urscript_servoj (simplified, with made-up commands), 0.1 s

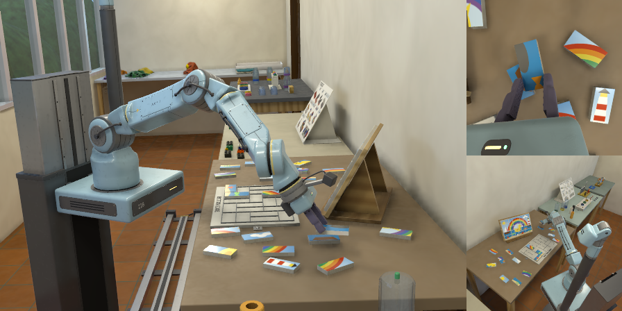R joints 6 64 -29 61 56 48 96, 800 -199 62, 57 10 -82, 18 -98 1, 34. Torso joints 541. Base. Camera 1148 -1311 532, -44 86 -25, 90 44 -4
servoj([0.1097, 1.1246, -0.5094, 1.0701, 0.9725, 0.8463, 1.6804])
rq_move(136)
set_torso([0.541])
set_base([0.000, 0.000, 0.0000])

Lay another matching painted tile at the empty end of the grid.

servoj([0.1062, 1.0681, -0.4769, 1.1915, 1.0204, 0.8141, 1.5703])
rq_move(170)
set_base([0.000, 0.000, 0.0002])
